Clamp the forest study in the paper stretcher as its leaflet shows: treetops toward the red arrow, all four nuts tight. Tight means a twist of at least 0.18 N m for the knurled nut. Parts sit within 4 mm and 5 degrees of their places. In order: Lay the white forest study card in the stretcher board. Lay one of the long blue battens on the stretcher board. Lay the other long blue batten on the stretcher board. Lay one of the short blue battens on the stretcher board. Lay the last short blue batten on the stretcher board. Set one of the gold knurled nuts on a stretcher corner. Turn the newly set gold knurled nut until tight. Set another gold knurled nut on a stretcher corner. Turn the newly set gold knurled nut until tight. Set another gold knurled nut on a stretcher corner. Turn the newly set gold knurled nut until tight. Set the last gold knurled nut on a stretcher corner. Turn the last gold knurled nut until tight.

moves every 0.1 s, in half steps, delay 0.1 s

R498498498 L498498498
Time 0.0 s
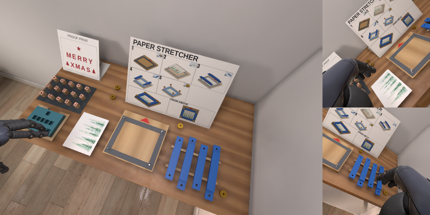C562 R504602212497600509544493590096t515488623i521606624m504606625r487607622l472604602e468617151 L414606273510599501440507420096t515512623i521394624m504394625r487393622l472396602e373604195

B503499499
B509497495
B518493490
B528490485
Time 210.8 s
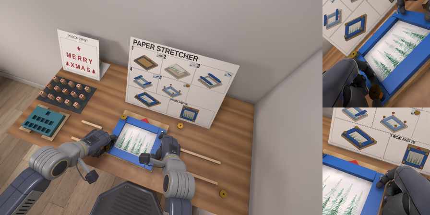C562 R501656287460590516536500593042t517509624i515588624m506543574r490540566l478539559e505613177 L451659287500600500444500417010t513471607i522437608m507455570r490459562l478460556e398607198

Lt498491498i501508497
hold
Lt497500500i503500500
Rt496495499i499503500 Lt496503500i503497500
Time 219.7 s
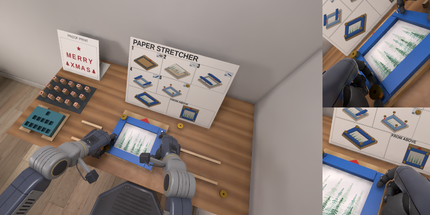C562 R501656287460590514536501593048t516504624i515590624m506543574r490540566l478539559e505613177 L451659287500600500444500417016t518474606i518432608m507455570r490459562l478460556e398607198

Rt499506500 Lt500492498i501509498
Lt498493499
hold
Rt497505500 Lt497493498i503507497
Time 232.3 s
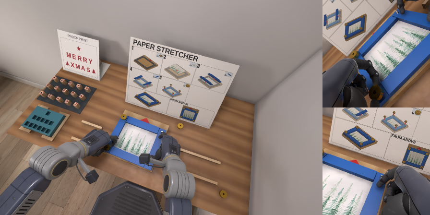C562 R501656287460590515536500593048t518503624i515590624m506543574r490540566l478539559e505613177 L451659287500600500444500417008t509469607i526438608m507455570r490459562l478460556e398607198

Lt497499500i502501500
Lt497502500i503498500
Lt497503500i502497500
Lt502503499i499496499
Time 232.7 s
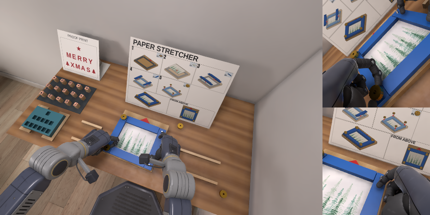C562 R501656287460590516536499593047t518504624i515589624m506543574r490540566l478539559e505613177 L451659287500600500444500417008t505469607i530438608m507455570r490459562l478460556e398607198

Lt507504500i493495500
Lt512504500i489496500
Rt500502501 Lt511503500i489497500
Lt508499499i494501499
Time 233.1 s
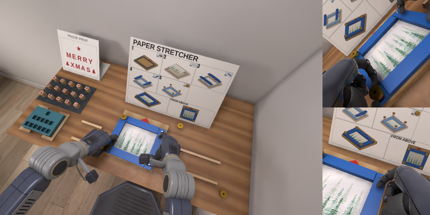C562 R501656287460590516536499593047t518504624i515589624m506543574r490540566l478539559e505613177 L451659287500600500444500417015t514474607i522432608m507455570r490459562l478460556e398607198

Rt500503501 Lt503496499i498506499
Rt500503500 Lt501492498i501509498
Lt499492499i501509498
Ri499499500 Lt498493499
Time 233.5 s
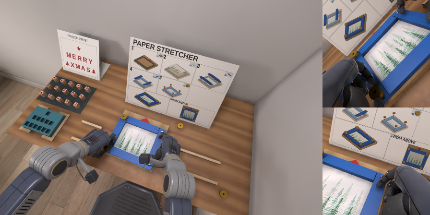C562 R501656287460590516536500593046t518505624i515589624m506543574r490540566l478539559e505613177 L451659287500600500444500417011t518472606i518436608m507455570r490459562l478460556e398607198

Rt496502499i499499499 Li502507498
Rt500501500 Lt497493498i503507498
Lt496493497i504507497
Lt496492497i504508497
Rt500502500 Lt496491498i503508497
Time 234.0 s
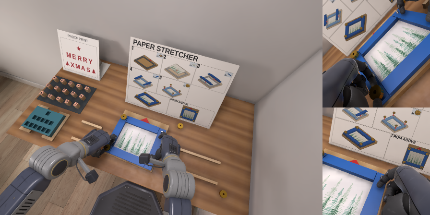C562 R501656287460590515536500593046t518505624i515590623m506543574r490540566l478539559e505613177 L451659287500600500444500417011t514471607i520436608m507455570r490459562l478460556e398607198

Lt497491498i502509497
Rt499502500i498498501 Li501508497
Lt497498500i503502500
Lt497501500i503499500
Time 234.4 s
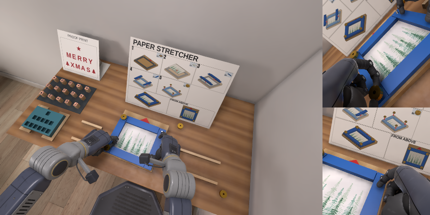C562 R501656287460590515536500593046t519505624i515590623m506543574r490540566l478539559e505613177 L451659287500600500444500417007t508469607i526438608m507455570r490459562l478460556e398607198

Rt499502500 Lt497503500i504498500
L500502502t499503499i501497499
Rt499502500i499498500 Lt505503500i496496500
Lt510503500i490495500
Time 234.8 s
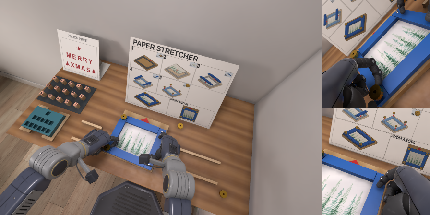C562 R501656287460590516536500593046t519506624i515589624m506543574r490540566l478539559e505613177 L451659287500600500444500417010t505471607i531437608m507455570r490459562l478460556e398607198

Lt513503500i488496500
Lt509501500i491499500
Lt505498499i497504499
Lt501494498i500508498
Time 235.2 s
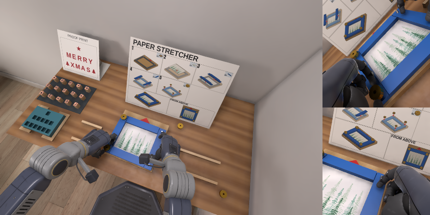C562 R501656287460590516536500593046t519506624i515589624m506543574r490540566l478539559e505613177 L451659287500600500444500417016t517474607i518432608m507455570r490459562l478460556e398607198

Rt499503500 Lt500492498i501509498
Lt499493499i501507498
Lt498494499
Lt497493498i502506498
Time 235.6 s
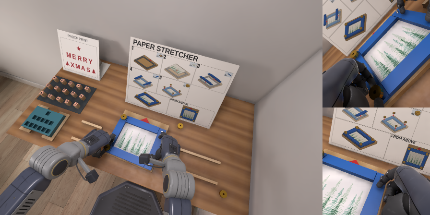C562 R501656287460590516536500593045t519506624i515589624m506543574r490540566l478539559e505613177 L451659287500600500444500417011t518471607i518436608m507455570r490459562l478460556e398607198

Lt497493498i504507498
Ri499497501 Lt496492498i505507498
Lt496492497i504508497
Lt497491498i503508497
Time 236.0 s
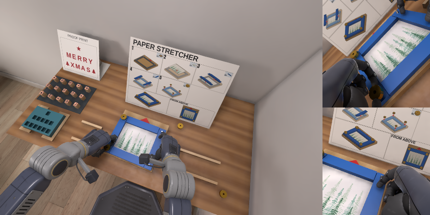C562 R501656287460590516536500593045t519507624i515589624m506543574r490540566l478539559e505613177 L451659287500600500444500417010t513471607i523437608m507455570r490459562l478460556e398607198

Lt498491498i502508497
Lt499491498i500508497
Lt497500500i502500500
Lt496503500i503497500
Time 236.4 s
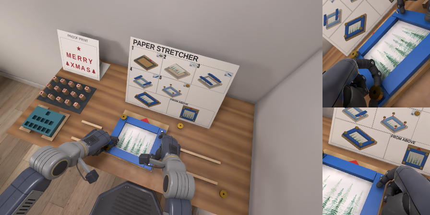C562 R501656287460590516536499593044t519507624i515589624m506543574r490540566l478539559e505613177 L451659287500600500444500417006t507468607i528439608m507455570r490459562l478460556e398607198

Ri499498500
Lt502503500i498496500
Lt509503500i492495500
Lt513503500i488496500
